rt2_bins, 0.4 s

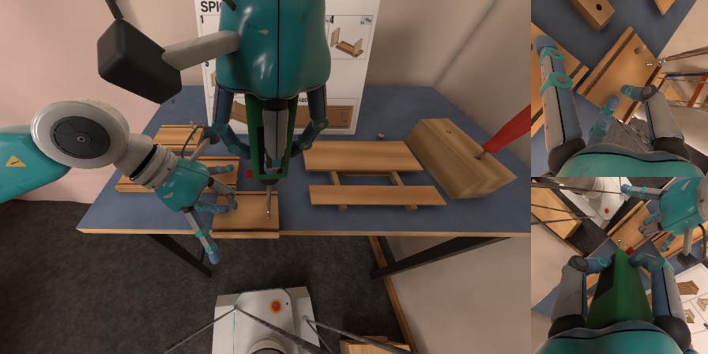R 297 -24 194, 0 0 -100, 100 -2 0, 35, tips 0 -24 122, 24 0 122, 0 25 122, -24 0 122. L 318 51 32, -5 -57 -82, -8 -81 57, 9, tips 0 12 123, 92 0 112, 0 -10 122, -92 0 112. Base. Head -5 52. Camera 150 -7 331, 61 -5 -79, -9 -100 0

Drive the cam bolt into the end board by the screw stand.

0 128 128 128 128 128 128 215 128 128 128 128 128 128 128 128 128 128 128 128 128 128 128 128 128 128 203 128 128 128 128 128 128 128 127 129 128 128 128 128 128 128 128 128
